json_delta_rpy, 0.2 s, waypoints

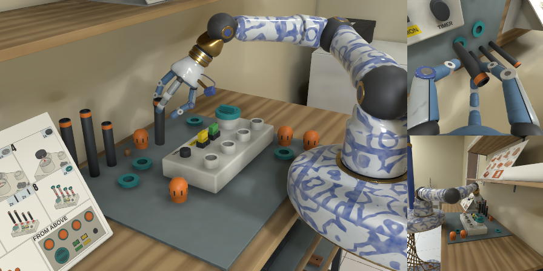R 581 86 1009, 44 46 -77, 49 59 64, 39, tips 0 -40 147, 19 9 149, -19 9 149. Base. Camera -78 880 1433, 50 -74 -45, -84 -55 -2

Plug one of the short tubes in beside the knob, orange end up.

{"arm": {"position": {"x": -52.1, "y": -0.7, "z": 26.1}, "rotation": {"roll": -1.0, "pitch": 0.4, "yaw": 7.1}, "grip": 0.17, "thumb": {"thumb_x": 0.0, "thumb_y": 0.1, "thumb_z": 0.0}, "index": {"index_x": -6.8, "index_y": -0.5, "index_z": -1.9}, "middle": {"middle_x": 6.1, "middle_y": -1.4, "middle_z": -1.9}}}
